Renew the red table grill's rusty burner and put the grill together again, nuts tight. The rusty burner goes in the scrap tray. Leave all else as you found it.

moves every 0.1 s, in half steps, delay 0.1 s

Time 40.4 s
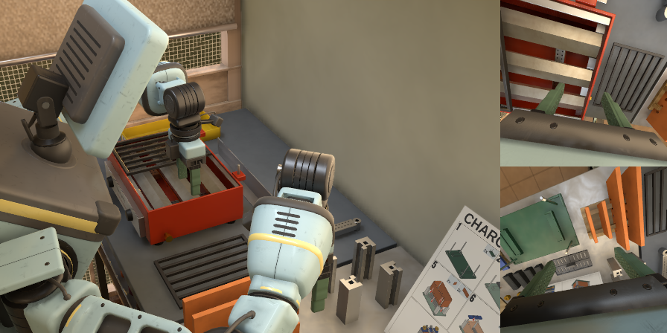C531 R523677444500600500464500593110e495656382 L466699558500600499546499411069e416653613

L457496600e402508537
L456496598502500502500
L456496598
L456498598
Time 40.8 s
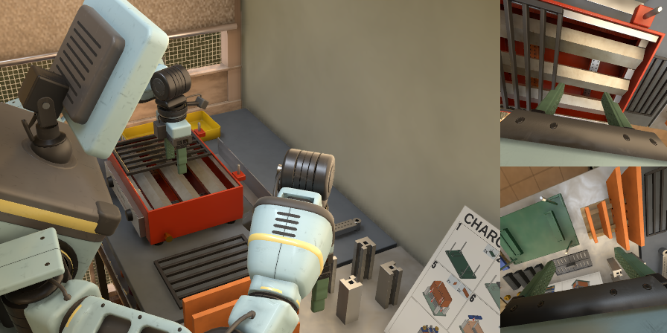C531 R523677444500600500464500593110e495656382 L456698579500600499546500411069e396655621

L457498600
L458496598
L459496592e427504499
L469496571502500500500e445502499
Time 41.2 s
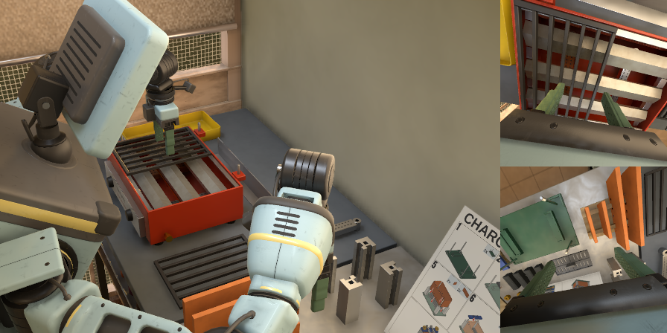C531 R523677444500600500464500593110e495656382 L446698601500600499546500411069e377659624

L480498547
L489500524
hold
hold
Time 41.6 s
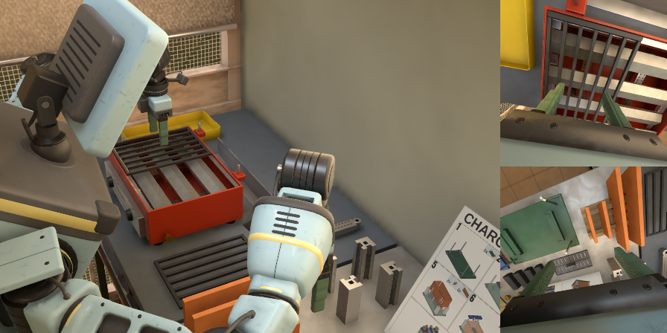C531 R523677444500600500464500593110e495656382 L442697609500600500546500411069e369660624

hold
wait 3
L500510500
L500522502
L500532502
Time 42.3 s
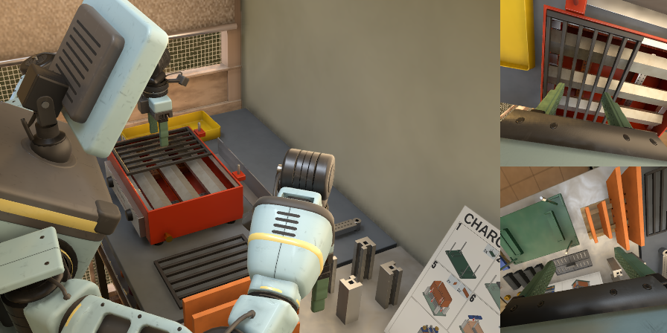C531 R523677444500600500464500593110e495656382 L442699609500600500546500411069e369660624

L500534502500500498500
L500532500
L500524500
hold
